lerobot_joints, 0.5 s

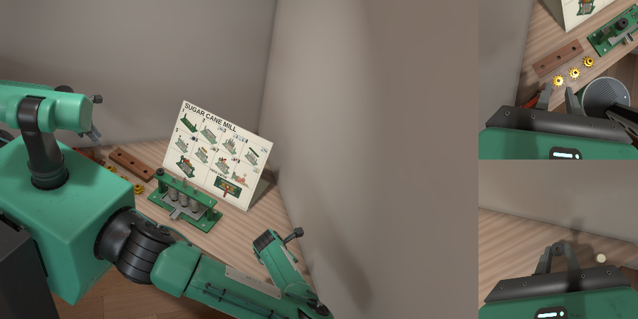R joints 45 69 -80 110 -156 57 85, 547 -434 60, 53 -21 -82, -35 -94 1, 26. L joints 78 78 -99 116 -99 48 -7, 515 366 172, 29 -30 -91, -71 -71 0, 29. Torso joints 742. Base. Camera -395 -699 1443, 63 33 -71, 54 -84 8
{"right_j1.pos": 45.3, "right_j2.pos": 69.1, "right_j3.pos": -80.1, "right_j4.pos": 110.0, "right_j5.pos": -155.6, "right_j6.pos": 57.2, "right_j7.pos": 84.9, "right_grip.pos": 24, "left_j1.pos": 78.1, "left_j2.pos": 78.2, "left_j3.pos": -99.4, "left_j4.pos": 115.9, "left_j5.pos": -98.7, "left_j6.pos": 47.6, "left_j7.pos": -7.0, "left_grip.pos": 26, "t1.pos": 742.4, "forward.pos": 0.0, "left.pos": 0.0, "turn_left.pos": 0.0}

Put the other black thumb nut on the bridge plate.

{"right_j1.pos": 50.9, "right_j2.pos": 62.6, "right_j3.pos": -81.6, "right_j4.pos": 119.1, "right_j5.pos": -154.6, "right_j6.pos": 65.6, "right_j7.pos": 79.4, "right_grip.pos": 0, "left_j1.pos": 78.1, "left_j2.pos": 78.2, "left_j3.pos": -99.4, "left_j4.pos": 115.9, "left_j5.pos": -98.7, "left_j6.pos": 47.5, "left_j7.pos": -7.0, "left_grip.pos": 26, "t1.pos": 743.0, "forward.pos": 0.0, "left.pos": 0.0, "turn_left.pos": 0.0}
